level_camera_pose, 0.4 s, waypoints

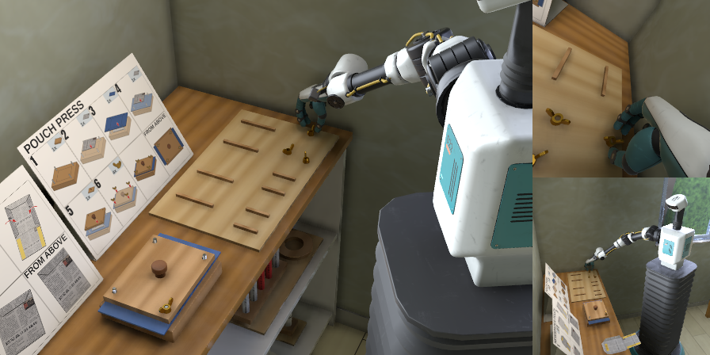R 101 1178 1652, -1 100 -1, -68 0 73, 28, tips 15 25 124, 24 68 126, 7 68 125, -10 40 66, -21 39 60. Base. Camera 2001, -1 63 77, 100 1 0
R525794663499600499432500573028t500500500i500500500m500500500r500500500l500500500 B500500500

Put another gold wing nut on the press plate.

R525799663500600500432500573028l501500500
